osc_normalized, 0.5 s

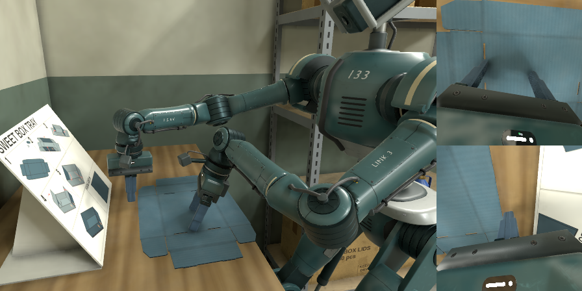R 619 -169 30, 4 -3 -100, 100 9 4, 0. L 472 -45 17, 40 -9 -91, -21 -98 0, 89. Base. Camera 618 655 410, -27 -92 -29, -96 28 0

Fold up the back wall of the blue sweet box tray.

[0.007, -0.004, -0.122, 0.001, 0.002, -0.015, 0.99, 0.000, 0.000, 0.000, 0.000, 0.000, 0.000, -0.64, 0.000, 0.000, 0.000]
